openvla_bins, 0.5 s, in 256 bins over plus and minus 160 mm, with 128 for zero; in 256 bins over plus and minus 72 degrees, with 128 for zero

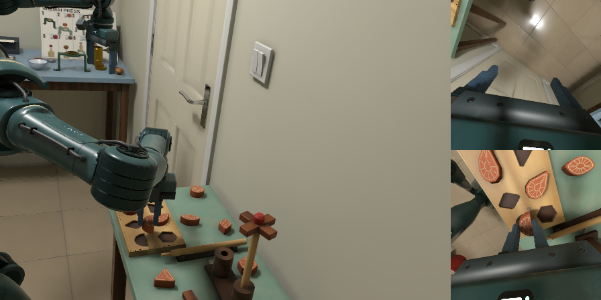R -187 168 1006, -15 89 42, 97 5 24, 26. L -400 -274 1338, -15 90 42, -74 -38 56, 110. Base. Camera 1465, 15 -90 -42

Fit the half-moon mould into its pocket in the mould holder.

118 140 120 131 112 120 49 128 128 128 128 128 128 255 128 128 128
